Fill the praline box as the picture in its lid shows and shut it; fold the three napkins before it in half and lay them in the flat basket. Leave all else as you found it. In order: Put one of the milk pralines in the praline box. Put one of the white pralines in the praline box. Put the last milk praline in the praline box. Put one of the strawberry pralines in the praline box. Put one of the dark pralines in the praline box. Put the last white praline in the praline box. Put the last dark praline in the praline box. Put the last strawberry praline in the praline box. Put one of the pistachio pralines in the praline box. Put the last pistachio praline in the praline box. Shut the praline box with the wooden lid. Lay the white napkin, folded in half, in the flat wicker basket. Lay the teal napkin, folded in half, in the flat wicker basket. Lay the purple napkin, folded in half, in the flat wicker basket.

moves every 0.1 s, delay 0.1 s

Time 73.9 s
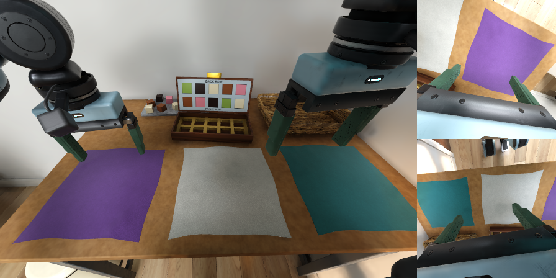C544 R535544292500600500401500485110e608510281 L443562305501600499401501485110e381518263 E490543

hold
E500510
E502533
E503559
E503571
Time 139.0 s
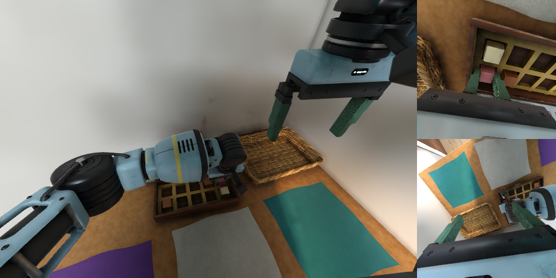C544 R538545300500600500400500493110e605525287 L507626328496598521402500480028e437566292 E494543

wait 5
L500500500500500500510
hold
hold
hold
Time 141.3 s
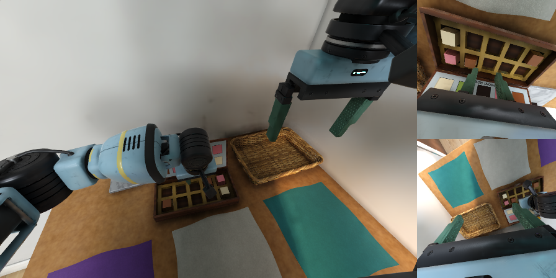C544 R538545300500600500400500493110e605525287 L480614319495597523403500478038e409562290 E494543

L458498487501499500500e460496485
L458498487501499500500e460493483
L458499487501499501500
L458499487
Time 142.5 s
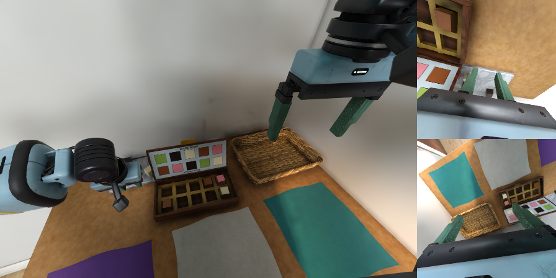C544 R539545300500600500400500493110e605525287 L430613319492596528404500473038e369557265 E494543

L476501538502499501500
L477501538e503496505
L477501537502499500500e504496506
L477501536502499501500e505499506
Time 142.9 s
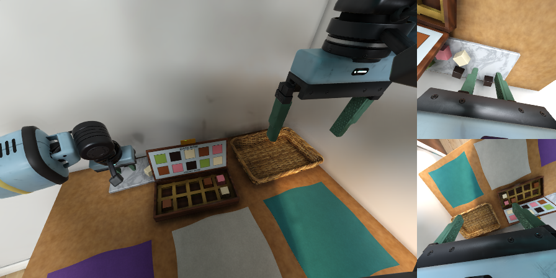C544 R539544300500600500400500493110e605525287 L420613336491595530404500472038e370556267 E494543

L478503534502499501500e507502507
L482507530e508502508
L488514521501500500500
L493518513
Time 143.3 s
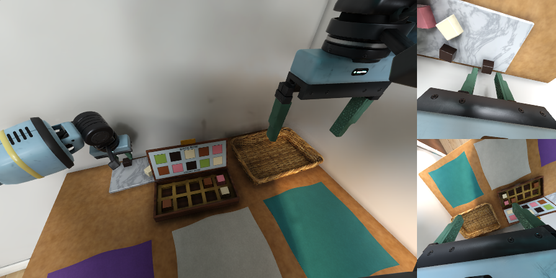C544 R538545300500600500400500493110e605525287 L412617349490594532404500471038e374557270 E494543

L498518507
L500516503
L500511501
L500507499
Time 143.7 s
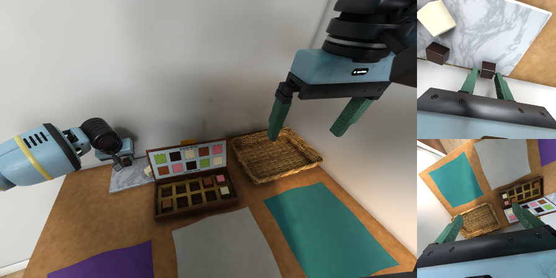C544 R538545300500600500400500493110e605525287 L411624351490594532404500471038e376560271 E494543

hold
L500501500
hold
hold
L500500500500500500497
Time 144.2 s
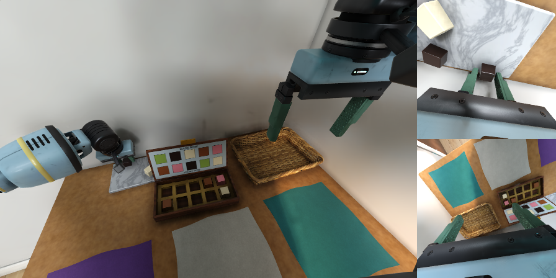C544 R538545300500600500400500493110e605525287 L411624351490594532404500471038e376561271 E494543

L500500500500500500496
hold
L500500500500500500497
hold
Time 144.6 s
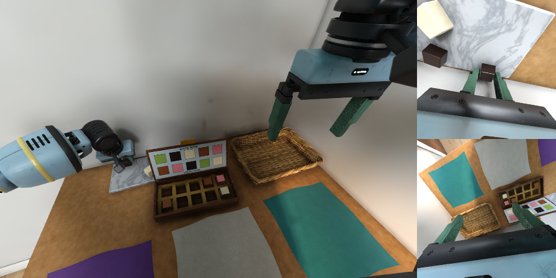C544 R538545300500600500400500493110e605525287 L411624351490594532404500471031e376561271 E494543

L500500500500500500497
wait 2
L500500500500500500497
hold
L500500500500500500496
L500500500500500500509
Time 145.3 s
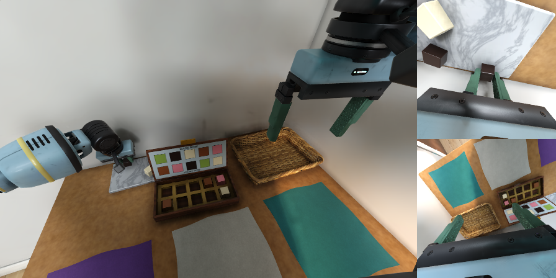C544 R538545300500600500400500493110e605525287 L411625351490594532404500471027e376561271 E494543

L500500500500500500509
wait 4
L500496499
L500492499
L501485498
L502480496
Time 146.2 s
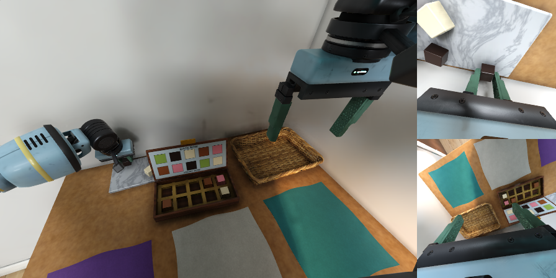C544 R538545300500600500400500493110e605525287 L411622351490594532404500471028e375559270 E494543

L505481489
L510486480500501500500e491492492
L515491472500502500500e489494489
L518495466500502500500e489498488
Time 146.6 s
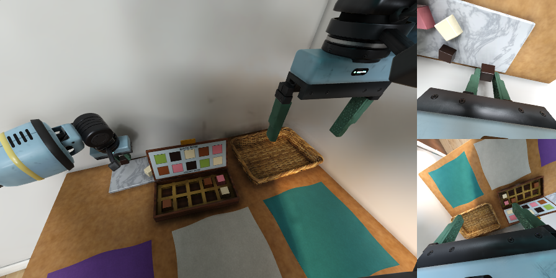C544 R538545300500600500400500493110e605525287 L415615344490594533404500472028e371556267 E494543

L519497464500502500500e491498490
L519497464500502500500
L520497464499503500500
L520497464499503500500
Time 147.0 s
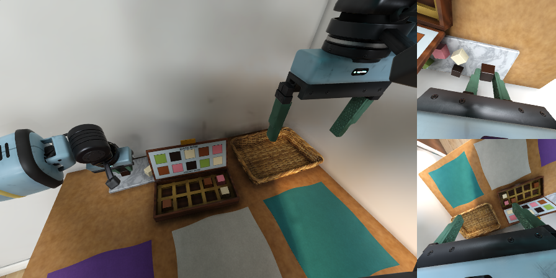C544 R539545300500600500400500493110e605525287 L423613328491594533403500475028e367556263 E494543

L520496464500502500500
L520496465500502500500
L523497471500502500500
L526498480e509501512
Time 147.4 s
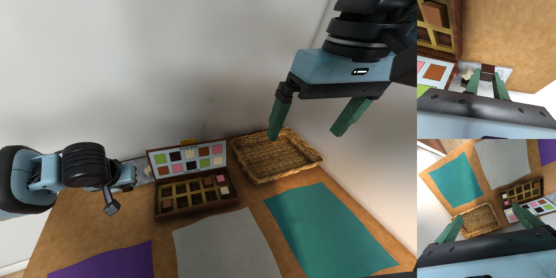C544 R538545300500600500400500493110e605525287 L431611312492594534402500479028e367557262 E494543

L532500493499501500500e519501523
L536501506
L539501513
L540501514
